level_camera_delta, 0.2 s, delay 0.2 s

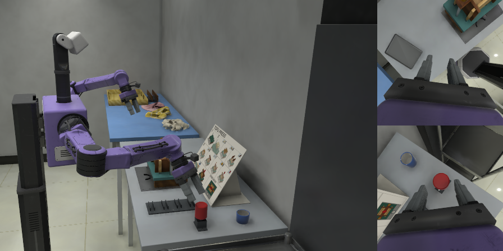R 51 617 1196, 50 82 -29, -50 0 -87, 66. L -292 474 1917, 40 90 -17, -56 9 -82, 38. Base. Camera 1526, 1 27 96, 100 -3 0

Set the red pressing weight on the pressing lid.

R500500500 L470486533493460494500 B500500500
